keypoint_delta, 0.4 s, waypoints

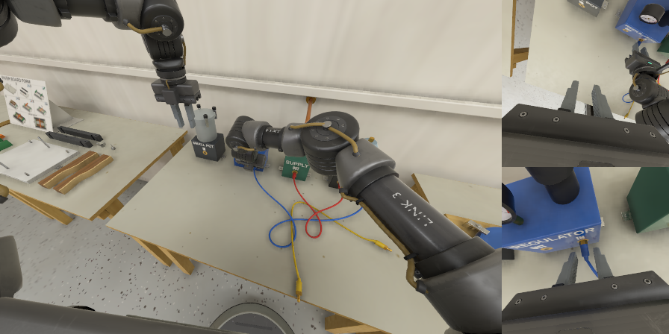R 16 513 541, 16 83 53, 95 0 -30, 31. L -200 264 469, 0 100 0, 99 0 -13, 26. Base. Camera 1433, 0 70 72, 100 0 0

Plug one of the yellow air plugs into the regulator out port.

R551459450491503495484502507 L546527490488499472501499510
